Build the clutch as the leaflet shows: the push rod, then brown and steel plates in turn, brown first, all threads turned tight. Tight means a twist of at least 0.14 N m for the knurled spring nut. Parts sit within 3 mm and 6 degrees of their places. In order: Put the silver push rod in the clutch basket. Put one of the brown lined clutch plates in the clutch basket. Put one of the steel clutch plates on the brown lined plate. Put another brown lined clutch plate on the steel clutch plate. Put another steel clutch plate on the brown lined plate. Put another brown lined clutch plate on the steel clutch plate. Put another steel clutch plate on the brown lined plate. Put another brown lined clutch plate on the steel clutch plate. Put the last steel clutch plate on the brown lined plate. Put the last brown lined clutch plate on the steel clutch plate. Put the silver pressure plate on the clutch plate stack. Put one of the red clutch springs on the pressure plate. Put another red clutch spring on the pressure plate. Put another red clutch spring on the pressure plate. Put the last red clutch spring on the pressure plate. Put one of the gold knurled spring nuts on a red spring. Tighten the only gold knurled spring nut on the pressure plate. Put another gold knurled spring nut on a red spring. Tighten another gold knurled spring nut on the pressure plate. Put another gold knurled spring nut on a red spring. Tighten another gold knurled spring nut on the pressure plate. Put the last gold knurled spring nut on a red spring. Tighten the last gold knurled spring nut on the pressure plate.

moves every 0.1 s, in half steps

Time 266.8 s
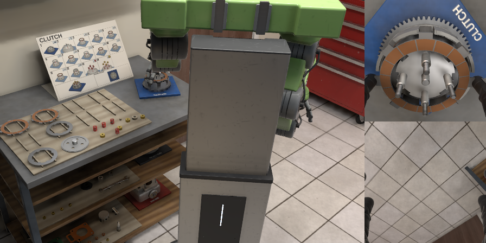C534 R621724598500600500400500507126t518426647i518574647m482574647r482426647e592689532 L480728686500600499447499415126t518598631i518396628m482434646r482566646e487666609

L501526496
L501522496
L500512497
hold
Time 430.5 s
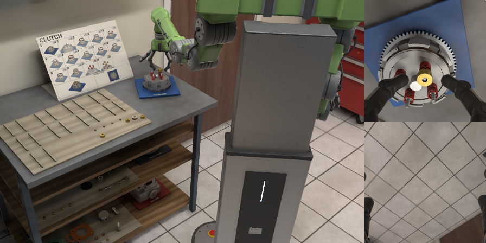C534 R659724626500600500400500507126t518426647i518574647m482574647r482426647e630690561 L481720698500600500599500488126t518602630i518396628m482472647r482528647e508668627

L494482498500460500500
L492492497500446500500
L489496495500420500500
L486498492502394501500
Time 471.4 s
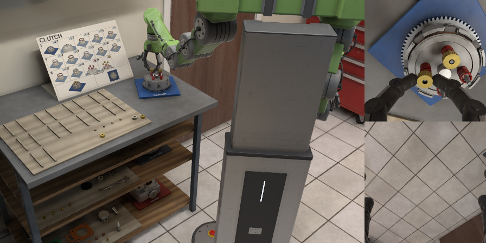C534 R659724626500600500400500507126t518426647i518574647m482574647r482426647e630690561 L473720696500600500588500452126t518601630i518396628m482484648r482516647e504673627

Lm500513495r500487495
hold
Lm500513495r500487495
L502498497500506500500
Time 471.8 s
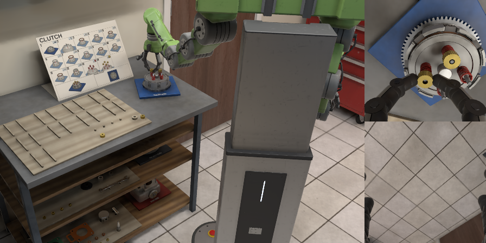C534 R659724626500600500400500507126t518426647i518574647m482574647r482426647e630690561 L473721696500600500588500452126t518601630i518396628m482485648r482516647e504673627

L506498495500532500500
L509498491499562502500
L509498487499590502500
L512496484500606500500
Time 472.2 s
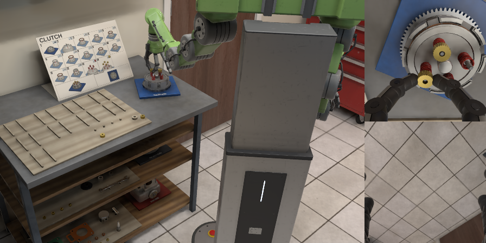C534 R659725626500600500400500507126t518426647i518574647m482574647r482426647e630690561 L474721694499600500555500417126t518601630i518396628m482485648r482516647e505675626

L509498481500614500500
L504498481500614500500
L500498480500614500500
L497498480497614500500
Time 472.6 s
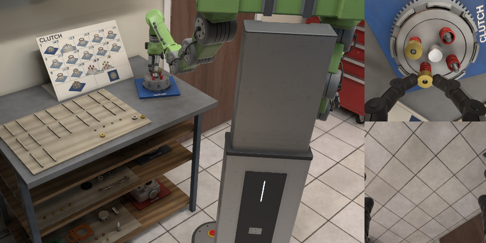C534 R659724626500600500400500507126t518426647i518574647m482574647r482426647e630690561 L475721691500600501478501403126t518601630i518396628m482485648r482515647e506678623

L494498481499616502500
L490496483499616502500
L488496486500614500500
L487498488498614499500
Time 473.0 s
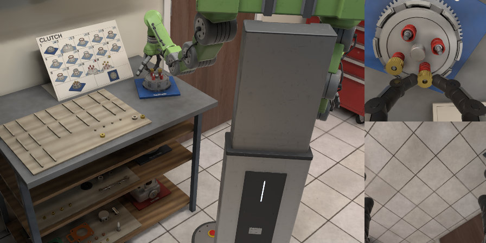C534 R659724626500600500400500507126t518426647i518574647m482574647r482426647e630690561 L473721688500600501414500449126t518601630i518396628m482485648r482515647e505678621

L484498491499614502500
L484498495499616502500e493496502
L484498498500614500500e492494504
L483498503500614500500e491490506
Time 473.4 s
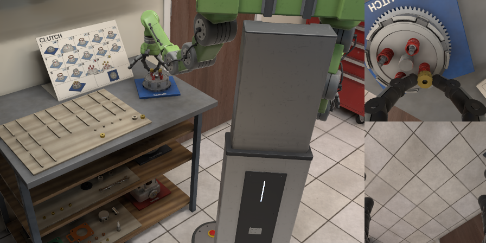C534 R659724626500600500400500507126t518426647i518574647m482574647r482426647e630690561 L469721688500600500404500528126t518601630i518396628m482485648r482515647e504677621

L484496505500614500500e493486507
L487496508502614501500e493488510
L490498510502614501500
L493496512502614501500
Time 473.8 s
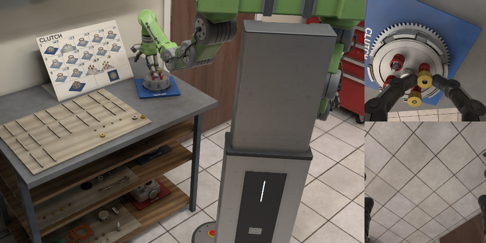C534 R659724626500600500400500507126t518426647i518574647m482574647r482426647e630690561 L467721690500600500455500589126t518601630i518396628m482485648r482515647e502674623

L497496515500616503500
L499498514502616501500
L504498515500614500500
L507498515500612500500
